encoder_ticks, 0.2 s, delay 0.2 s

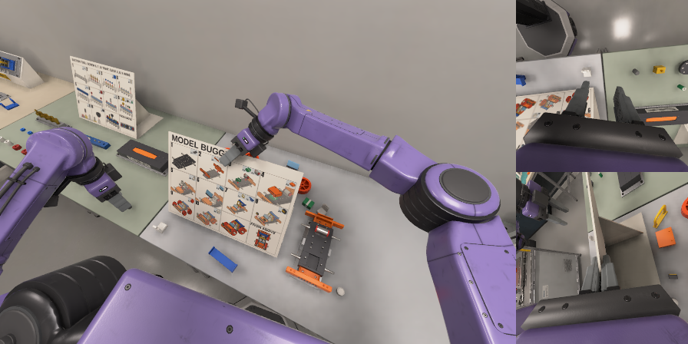R joints 96 -2 85 64 117 72 -40, 452 222 1101, -33 65 -69, 87 -8 -49, 7. L joints 125 127 69 132 -45 -141 39, 272 484 1031, 0 0 -100, 40 92 0, 46. Torso joints 813. Base. Camera 123 23 1522, 59 18 -79, 30 -95 0
3135,2025,3017,2781,3381,2867,1594,7,3475,3489,2832,3549,1534,441,2490,46,813,0,0,2048

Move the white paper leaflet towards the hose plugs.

3194,2020,3050,2759,3389,2929,1603,0,3475,3490,2832,3549,1534,441,2490,46,813,0,0,2048
